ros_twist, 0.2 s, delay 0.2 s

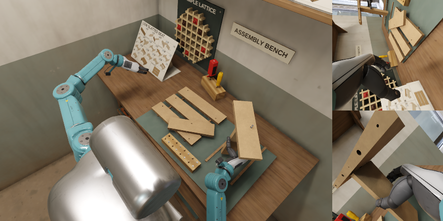R 571 -86 212, 77 64 0, 64 -77 0, 60, tips 15 8 124, 23 83 125, 6 83 125. L 558 584 241, 70 27 -66, -37 93 0, 69, tips 15 -5 124, 24 -89 125, 6 -89 125. Base. Camera 27 -188 959, 45 46 -77, 71 -70 0

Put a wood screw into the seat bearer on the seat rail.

right_twist: {linear: {x: 0.000, y: 0.000, z: 0.000}, angular: {x: 0.00, y: 0.00, z: 0.00}}
right_gripper: {position: 0.045}
right_thumb: {thumb_x: 0.000, thumb_y: 0.000, thumb_z: 0.000}
right_index: {index_x: 0.000, index_y: 0.000, index_z: 0.000}
right_middle: {middle_x: 0.000, middle_y: 0.000, middle_z: 0.000}
left_twist: {linear: {x: 0.000, y: 0.000, z: 0.000}, angular: {x: 0.00, y: 0.00, z: 0.00}}
left_gripper: {position: 0.069}
left_thumb: {thumb_x: 0.000, thumb_y: 0.000, thumb_z: 0.000}
left_index: {index_x: 0.000, index_y: 0.000, index_z: 0.000}
left_middle: {middle_x: 0.000, middle_y: 0.000, middle_z: 0.000}
cmd_vel: {linear: {x: -0.006, y: 0.205}, angular: {z: -0.48}}
